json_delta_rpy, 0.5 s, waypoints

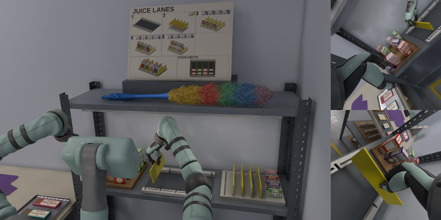R 668 -62 72, 19 -21 -96, 10 98 -19, 1, tips 13 32 104, 17 45 105, 4 46 105. L 492 209 187, 0 0 -100, -99 13 0, 48, tips 12 -9 104, 17 -70 105, 4 -70 105. Base. Camera -410 -249 648, 95 12 -29, 12 -99 -4

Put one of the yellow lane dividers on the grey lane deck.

{"right": {"position": {"x": -3.9, "y": 36.9, "z": -11.5}, "rotation": {"roll": -1.1, "pitch": 0.1, "yaw": 0.0}, "grip": 0.00, "thumb": {"thumb_x": 0.9, "thumb_y": 9.8, "thumb_z": -3.4}, "index": {"index_x": -0.5, "index_y": -6.9, "index_z": -2.5}, "middle": {"middle_x": 0.4, "middle_y": -3.2, "middle_z": -1.5}}, "left": {"position": {"x": 0.1, "y": 0.0, "z": 0.4}, "rotation": {"roll": 0.0, "pitch": -0.1, "yaw": 0.0}, "thumb": {"thumb_x": 0.1, "thumb_y": 0.2, "thumb_z": 0.0}, "index": {"index_x": 0.0, "index_y": -0.1, "index_z": 0.0}}, "base": {"forward": 0.1, "left": 0.2, "turn_left": 0.0}}
